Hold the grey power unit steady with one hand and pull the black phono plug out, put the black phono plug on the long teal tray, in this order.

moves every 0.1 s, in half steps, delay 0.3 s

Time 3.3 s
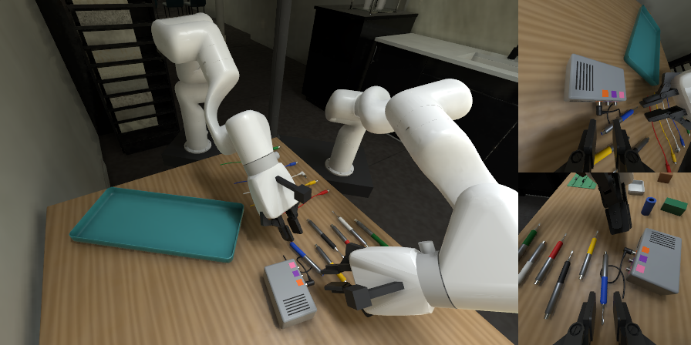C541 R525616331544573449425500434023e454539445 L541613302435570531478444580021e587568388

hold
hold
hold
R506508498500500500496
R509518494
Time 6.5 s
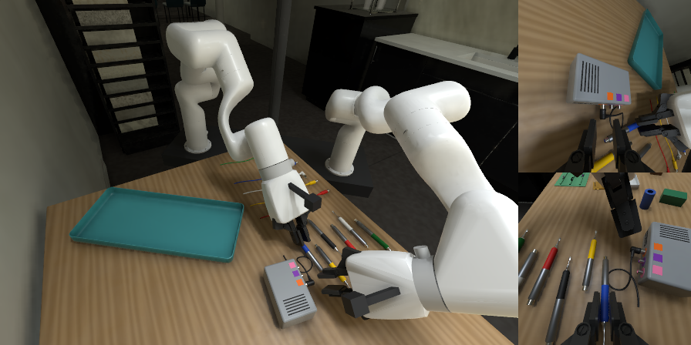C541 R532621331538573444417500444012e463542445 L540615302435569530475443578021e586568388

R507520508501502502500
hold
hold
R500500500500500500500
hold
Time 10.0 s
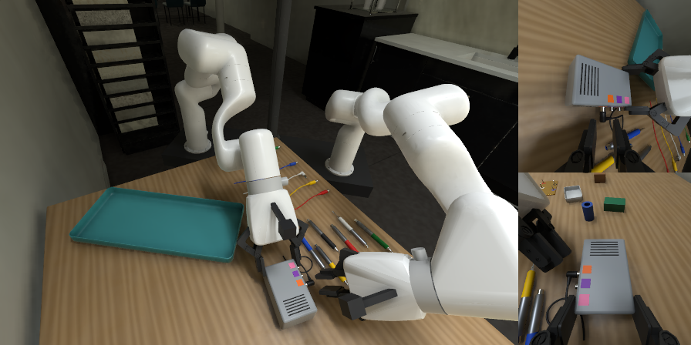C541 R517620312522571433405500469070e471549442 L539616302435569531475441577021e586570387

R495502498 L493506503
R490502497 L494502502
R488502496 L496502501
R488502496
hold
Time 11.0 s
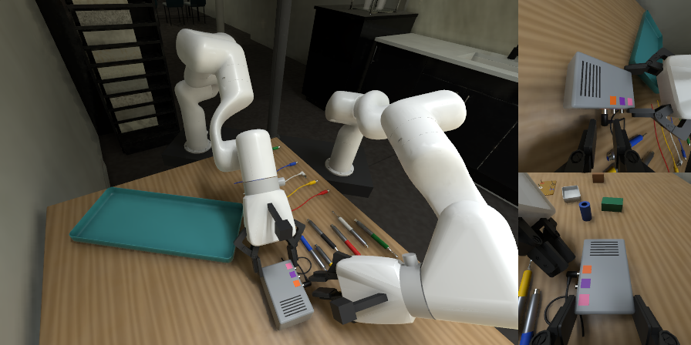C541 R515620312522571433405500469069e470549442 L536618302434568532476440576021e586572386

L493508505502498499500
L488512509
L487514510
L490512506
L493510503
L496504501
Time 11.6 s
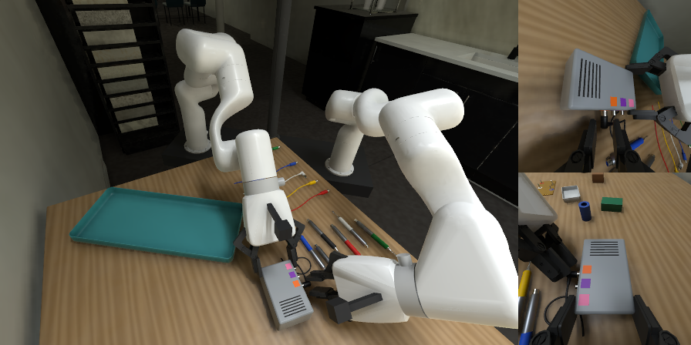C541 R515620311522571433405500469069e470549442 L534620303434567532475439575021e584570387

hold
hold
hold
L500500500500500500479
hold
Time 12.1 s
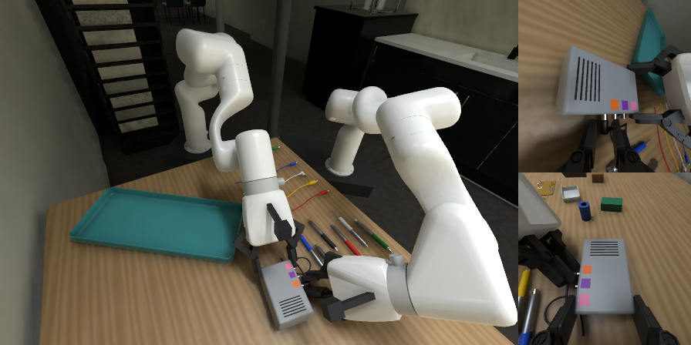C541 R515620311522571433405500469069e469549442 L533621304434567532475439576021e583569388

hold
hold
L496504501500500500500
hold
hold
L501502502
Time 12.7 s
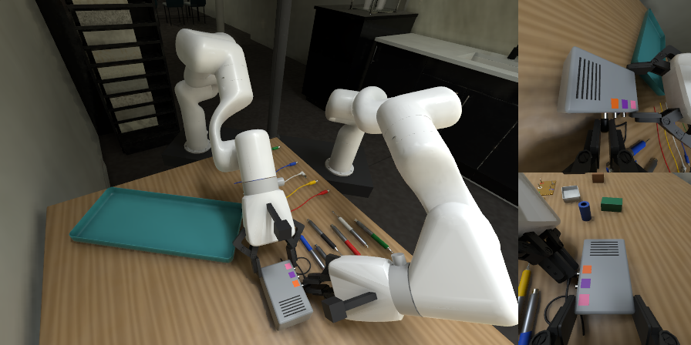C541 R515620311522571433405500469069e469549442 L533621304434567532475440576010e583569388

L505500502
L510500505
L515500505
L519500505
L519500505500498500500
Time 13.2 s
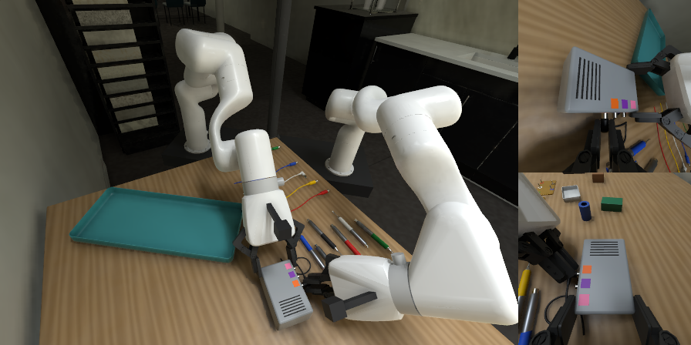C541 R515620312522571433405500469069e469549442 L534621304433568532475440576010e583568388

L519498503502490499500
L510494503500482500500
L499492503500474500500
L499486503499468498500
L503482501499464498500
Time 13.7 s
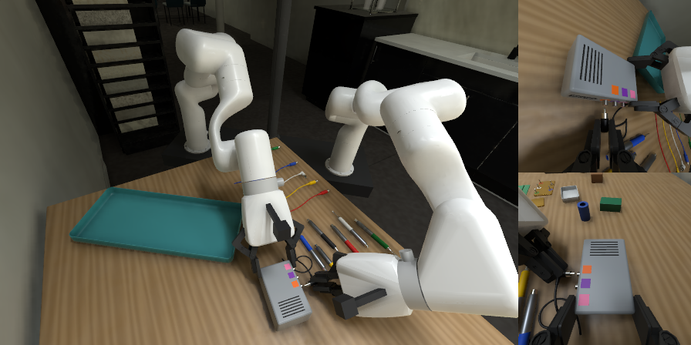C541 R514620311521571433405500470069e469549442 L537621305432567529472439574010e583565390

L501474502499464498500
L501462502500468500500
L501456502500474500500
L503470501
hold
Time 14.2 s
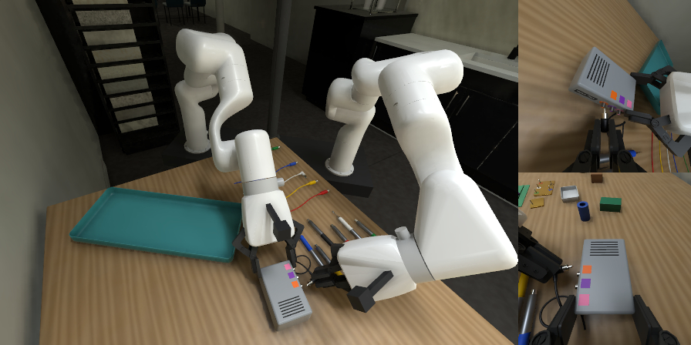C541 R514620311521571433405500470069e469549442 L537617305427567511454439565010e581550402

hold
L500500500500500500500
hold
R503502501500500500519 L498496501
L498494501
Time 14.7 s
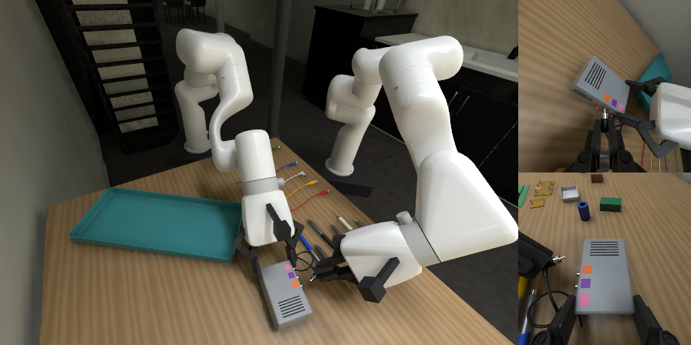C541 R514620311521571433405500470069e469549442 L537611306426567503447439559010e581544408

L494488502
L491482504
R497490503 L481476507500498500500
R494484513 L474472510501496497500e488490518
R486470529 L463472516503494497500
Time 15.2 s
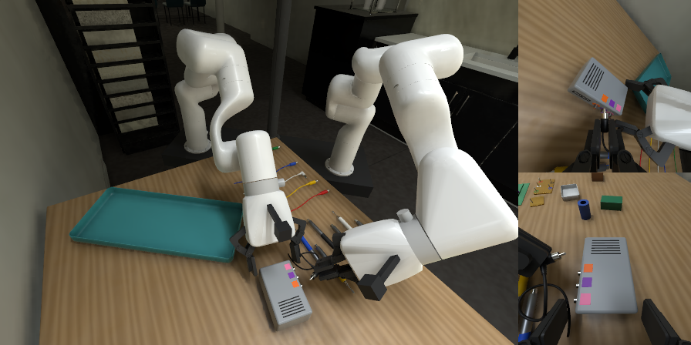C541 R515620311521571433405500470089e470549442 L537609306426567503447439559010e581544408

R471456548 L454472520505492496500
R456442564500502500500 L446476526507490495500
R440438573500504500500 L433480531509488494500
R428444575500506500500 L421482535509488494500
R420446576500508500500 L414486538509486494500
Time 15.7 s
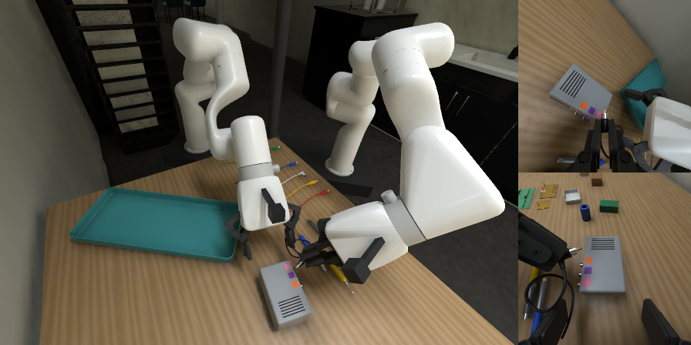C541 R511613319521571433405500470089e467543447 L528603309427569501443439555010e579541413

R426454568502508499500 L418492536509486494500
R437470553503508501500 L433496531507488495500
R450478541503506501500 L450502522505490496500
R457480538503504501500 L456500519506492498500
R445480541504506499500 L442504527506492498500
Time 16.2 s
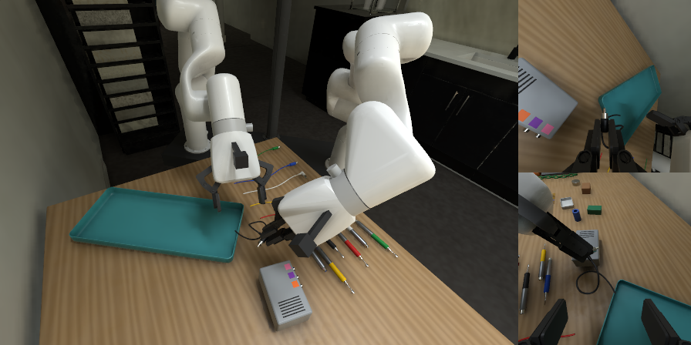C541 R494599336518570431403500475089e453530467 L508599318431572499435438543010e575537421

R432480550504508500500 L429508532507490495500
R417468558500508500500e357510547 L420512538509488494500
R410460565500508500500 L414518538509486494500e463508516
R403462566500508500500 L410528539509484494500
R405464565503508501500 L412536539510484494500
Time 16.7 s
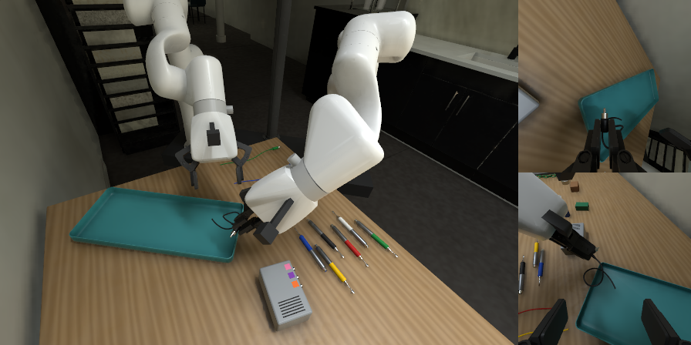C541 R480594347514571431402500480089e429526474 L494600325433574497429438534010e572537425

R406468562503508501500 L418540536509484494500
R414472555503508501500e431550576 L429548532507488495500
R430480547501508502500e448544563 L439550530505492496500
R454486531 L456552519
R471490520 L469548514
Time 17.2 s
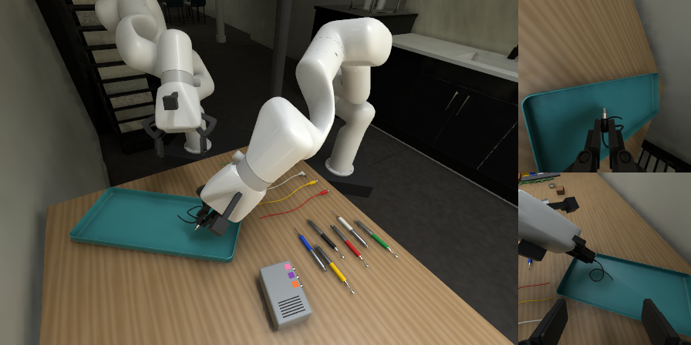C541 R456586364510570430401501486089e400535493 L473608334438578495423439519010e563540427

R486494508503502501500 L480542508
L486536508
L496524501
R500500500 L500512500
L498506501
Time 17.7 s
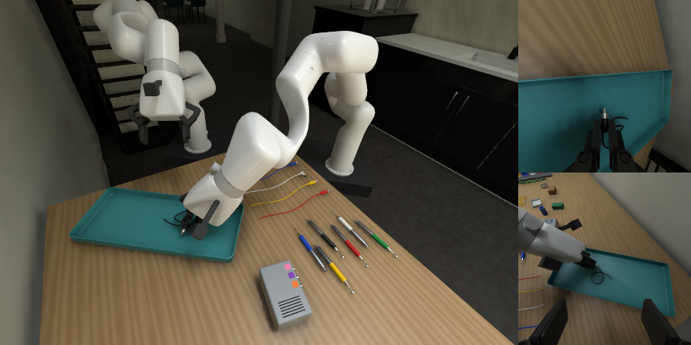C541 R447583370508570429401500489089e392542503 L463619339439579495421440516010e556545427

hold
hold
L498498501500500500514
L494494500
L494490502
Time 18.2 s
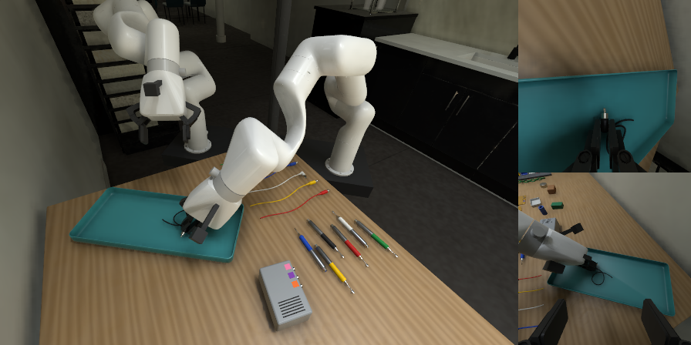C541 R448583370507571430401500490089e392542503 L463623339439579495421440516010e555546426

L498484501
L509468501
L520448501
L533428502
L544422502
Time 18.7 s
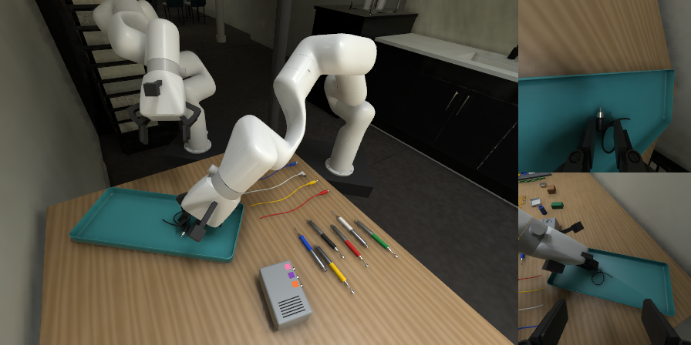C541 R448583370507571430401500490089e392542503 L462621339439579495421440516024e555546427

L543430500
L533452502
L518480502
hold
L500498500
